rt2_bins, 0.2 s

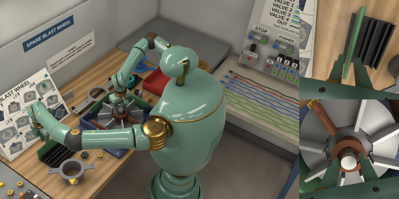R 394 -34 84, 0 0 -100, 42 91 0, 39. L 600 335 84, -1 -1 -100, -99 12 1, 22. Base. Camera -313 1114 1438, 31 -66 -69, -88 -47 5

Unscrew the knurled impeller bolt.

0 128 128 128 128 128 128 164 128 128 128 128 128 128 205 128 128 128
